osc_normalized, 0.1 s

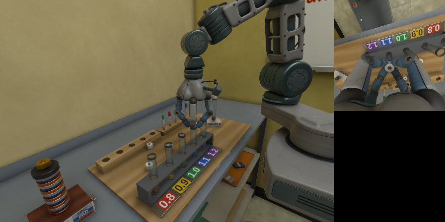R 402 106 165, 1 0 -100, 88 47 1, 17, tips 0 -18 156, 18 0 156, 0 18 157, -18 0 157. Base. Camera 131 575 424, 59 -72 -36, -78 -62 -6

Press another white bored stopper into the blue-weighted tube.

[0.000, 0.003, -0.008, 0.000, 0.000, 0.000, 0.97, 0.000, 0.000, 0.000, 0.000, 0.000, 0.000, 0.000, 0.000, 0.000, 0.000, 0.000, 0.000, 0.000, 0.000, 0.000]
